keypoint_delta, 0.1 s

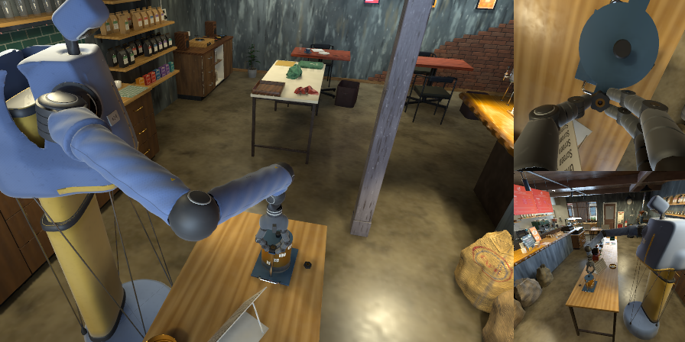R 91 958 945, 2 100 -1, 100 -2 -1, 21, tips 0 -23 177, 15 22 178, -15 20 177. Base. Camera 1146, 2 53 85, 100 -3 0

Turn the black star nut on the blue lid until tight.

R501499500516500500485500500t500509497i500492497m500497499 B500500500
